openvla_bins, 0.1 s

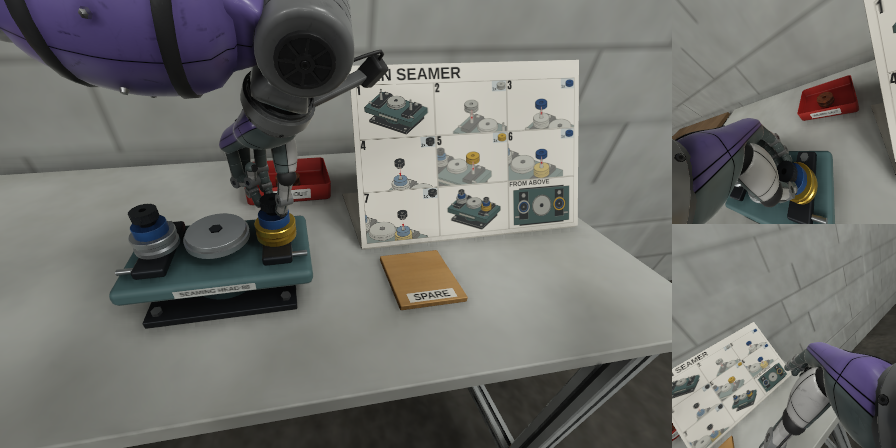R 394 -16 220, -64 14 75, 66 -41 63, 96, tips 15 -12 123, 21 106 124, 4 106 125, -13 107 122. L -84 -31 397, 0 81 58, 70 42 -58, 24, tips 15 -28 124, 24 -67 125, 6 -67 125, -10 -41 61. Base. Camera 344, 0 -81 -59

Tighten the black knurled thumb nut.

128 128 128 128 128 128 255 128 128 128 128 128 128 128 128 128 128 128 128 128 128 128 128 163 153 25 128 128 128 128 128 128 128 128 128 128 128 127 128 128 128
